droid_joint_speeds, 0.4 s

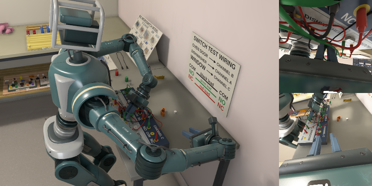R joints 90 76 -101 82 160 -90 78, 404 -328 991, -16 92 -37, 98 17 0, 27. L joints 92 16 -107 107 134 -64 -87, 228 -40 901, -67 -24 -71, 33 -94 0, 11. Torso joints 352. Base. Camera -98 -1016 1750, 31 76 -57, 93 -35 3

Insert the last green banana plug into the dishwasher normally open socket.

[-0.01, 0.00, 0.00, 0.00, 0.00, 0.00, -0.01, 0.75, -0.03, -0.02, -0.04, -0.02, -0.03, 0.03, -0.02, 1.00, 0.005, 0.000, 0.000, 0.000]
